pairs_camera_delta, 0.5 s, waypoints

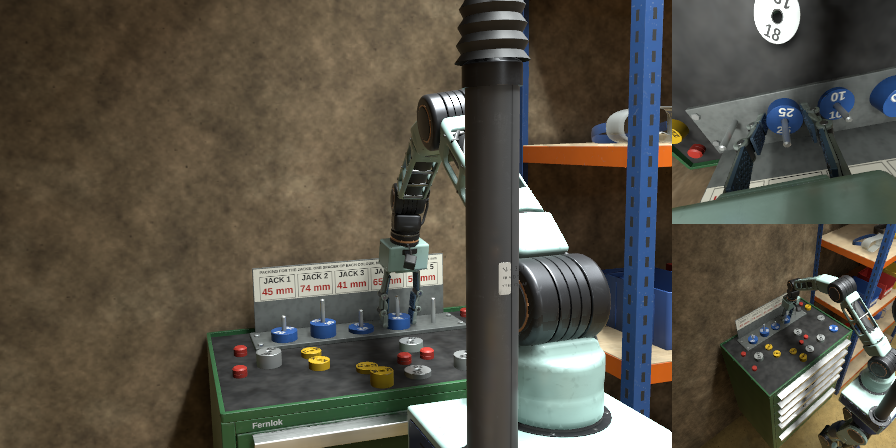R 143 210 1438, -4 95 32, -95 7 -31, 57. Base. Camera 440, -3 -99 -13

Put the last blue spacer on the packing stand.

position x=+0 y=+0 z=+0 grip=+13 | base forward=+0 left=+0 turn_left=+0.0
